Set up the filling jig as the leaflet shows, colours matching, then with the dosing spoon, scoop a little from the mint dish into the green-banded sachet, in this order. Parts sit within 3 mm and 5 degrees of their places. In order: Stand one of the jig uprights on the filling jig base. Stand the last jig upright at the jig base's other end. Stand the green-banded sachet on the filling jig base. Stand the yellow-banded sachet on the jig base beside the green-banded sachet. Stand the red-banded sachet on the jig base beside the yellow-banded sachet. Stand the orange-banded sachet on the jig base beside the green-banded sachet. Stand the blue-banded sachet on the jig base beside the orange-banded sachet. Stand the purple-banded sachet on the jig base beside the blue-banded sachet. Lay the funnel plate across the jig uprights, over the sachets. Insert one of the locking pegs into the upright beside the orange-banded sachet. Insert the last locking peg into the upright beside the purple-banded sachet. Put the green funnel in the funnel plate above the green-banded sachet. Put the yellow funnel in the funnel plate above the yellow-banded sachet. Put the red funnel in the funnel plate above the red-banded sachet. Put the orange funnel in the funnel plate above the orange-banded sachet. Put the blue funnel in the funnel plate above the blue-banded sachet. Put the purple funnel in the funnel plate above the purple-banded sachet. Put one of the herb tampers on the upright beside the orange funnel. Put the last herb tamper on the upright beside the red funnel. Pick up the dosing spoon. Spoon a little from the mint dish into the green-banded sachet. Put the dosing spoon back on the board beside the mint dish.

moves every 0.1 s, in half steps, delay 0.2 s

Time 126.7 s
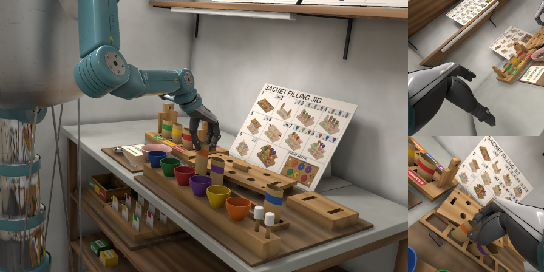C515 R505590570500600500583500556013t515533623i521560625m504562624e449534494 L381566671550586514418551476096t515512623i521394624m504394625e289540608

R459458591502500501500t501506499i500496499m500499500
R459470599503500502500t501506498
R464476602t501506499i500497499
R469478603502498504500t501505499
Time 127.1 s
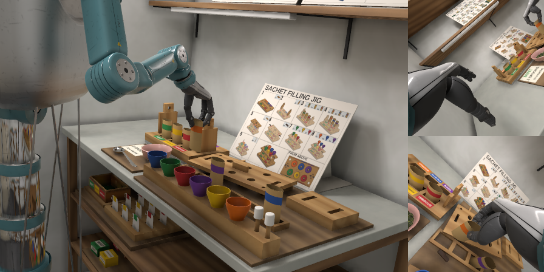C515 R497578587499600502583500556016t515531624i521561625m504563625e453542507 L381566671549586514418551476096t515512623i521394624m504394625e289540608

R473480604
R479480605503500502500m500499499
R483480606503500502500i499497499
R488480607503500502500t500505498
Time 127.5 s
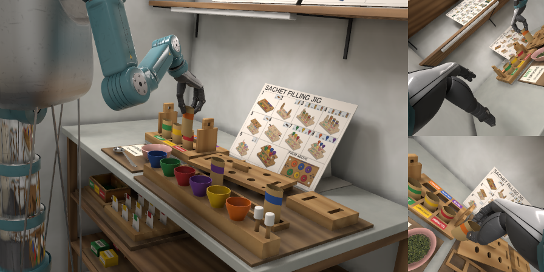C515 R491574609497600503582500557017t515530624i521562625m504563625e457549529 L381566671549586514417551476096t515512623i521394624m504394625e289540608

R492480607504500501500t500507498i499496499m500498499e515498604
R494480609504500501500t501509497i500494498m501497499
R497484608503498502500t501513497i500491498m501496499
R498492609503498502500t501514496i500490497m500495499
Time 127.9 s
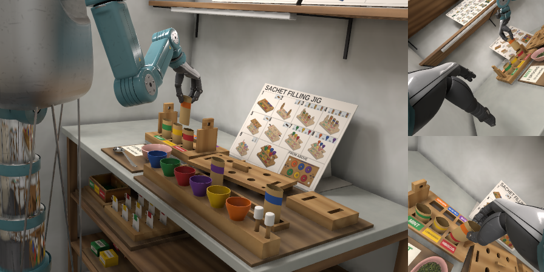C515 R489569632496600505583500556018t515530624i521562625m504563625e460549552 L381566671549586514417551476096t515512623i521394624m504394625e289540608

R498508606504500501500t501515496
R497528601504500501500t501513496
R499556585503500502500t501511497i499493498m500496499
R500576566t501508498i499494499m501497499e506478536
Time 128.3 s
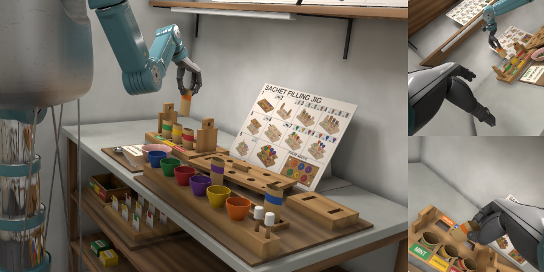C515 R488569656495600507582500557015t514532624i521561625m504563625e459544572 L381566671549586514417551476096t515512623i521394624m504394625e289540609

R498580540504500501500t501506499i500495499m501498499e510486517
R503570517t501505499i500496499
R499550504t501503499i500498499m500499499
R499530502t500502499i500499499m500500499
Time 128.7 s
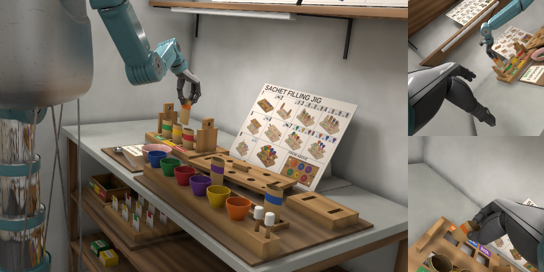C515 R488584668494600508582501557016t515531624i521561625m505563625e459541578 L381566671549586514417551477096t515512623i521394624m504394625e289540608

R500516500t500501500
R501508498t500504499m500499500
R501504498t501508498i500495499m500498500
Rt502514496i499492498m500496499
